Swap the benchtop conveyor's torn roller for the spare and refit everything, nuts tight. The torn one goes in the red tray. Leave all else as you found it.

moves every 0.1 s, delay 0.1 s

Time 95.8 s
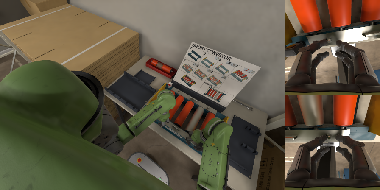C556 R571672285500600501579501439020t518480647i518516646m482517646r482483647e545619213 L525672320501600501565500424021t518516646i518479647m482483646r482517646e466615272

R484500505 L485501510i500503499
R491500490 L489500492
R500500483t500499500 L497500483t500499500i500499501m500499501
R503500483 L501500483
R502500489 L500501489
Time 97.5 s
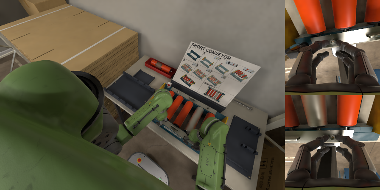C556 R567673284500600501579500439018t519483646i518516647m482517646r482483647e543619211 L521673319501600500565500424018t519516646i518483646m482483647r482517646e462615269

R498500501499514500500 L500499500499502501500
R497500502499519500500e501500503 L500500500499502501500e502505502
R498500502500519500500e501498502 L500500501500502500500e501508501
R498500500500512500500
hold
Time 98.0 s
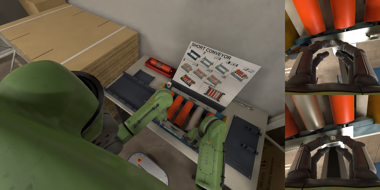C556 R566672284500600500562500422018t519483646i518517646m482517646r482483647e543619212 L521672319500600500563500422019t519517647i518483647m482483647r482517646e463615270

R499500500500501500500i500501501
R500500500t500501501i500499501m500499501r500503500 Lt500497499i500502500m500503499r500499500
Rt500504500i500495500m500496500r500506499 Lt500494500i500505500m500506500r500496501
Rm500495500r500506500
Rt500505500i500494500m500494500r500505500 L500500499t500495500i500505500m500505500r500495500
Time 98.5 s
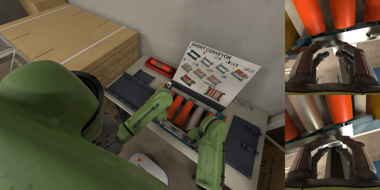C556 R566672284500600500559500419016t519484647i518516647m482516647r482485647e543618212 L521672319500600500562500422015t519515647i518484647m482485647r482516647e463616270

Rt500504500i500495500m500495500r500505500 Lt500500499i500505500m500506500r500494500
Rt500499500i500500499m500495500r500506500 Li500501500m500506500r500494500
Rm500495500r500506500 Lm500505500r500494500
Rm500495500 Lt500498499i500504498m500503498r500497498
Rt500504499i500494499m500496498r500504498 Lt500492497i500512495m500509495r500490495
